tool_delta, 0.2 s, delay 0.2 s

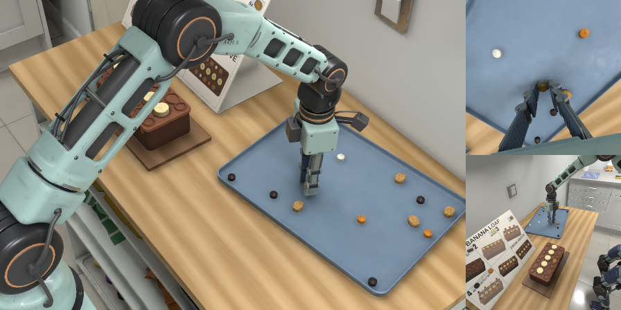R 151 1035 921, 0 100 0, 19 0 -98, 24. Base. Camera 1066, 0 72 69, 100 0 0

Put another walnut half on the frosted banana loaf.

R486485459500500496497 B500500500
